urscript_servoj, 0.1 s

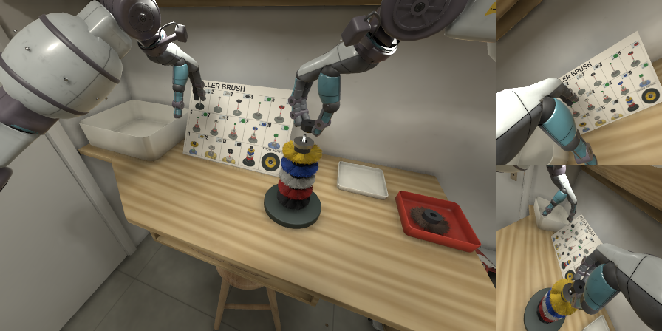R joints 146 43 -92 115 -94 62 -144, 697 -4 1060, 4 2 -100, 76 65 4, 30, tips 22 31 153, 33 80 154, 8 82 154. L joints 105 55 -41 105 61 -94 35, 791 341 1038, 0 0 -100, -100 0 0, 119, tips 22 14 152, 30 -130 154, 6 -130 154. Torso joints 293. Camera 259 23 1256, 77 20 -61, 25 -97 0
servoj([2.5503, 0.7464, -1.6033, 2.0009, -1.6381, 1.0761, -2.5078]) # right
rq_move(192) # right
set_thumb([0.022, 0.031, 0.153]) # right
set_index([0.033, 0.080, 0.154]) # right
set_middle([0.008, 0.082, 0.154]) # right
servoj([1.8313, 0.9594, -0.7187, 1.8292, 1.0654, -1.6452, 0.6133]) # left
rq_move(0) # left
set_thumb([0.022, 0.014, 0.152]) # left
set_index([0.030, -0.130, 0.154]) # left
set_middle([0.006, -0.130, 0.154]) # left
set_torso([0.293])

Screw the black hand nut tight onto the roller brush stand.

servoj([2.5399, 0.7397, -1.6055, 1.9970, -1.6532, 1.0640, -2.5121]) # right
rq_move(224) # right
set_thumb([0.023, 0.047, 0.149]) # right
set_index([0.033, 0.074, 0.153]) # right
set_middle([0.008, 0.073, 0.151]) # right
servoj([1.8307, 0.9602, -0.7177, 1.8299, 1.0666, -1.6444, 0.6137]) # left
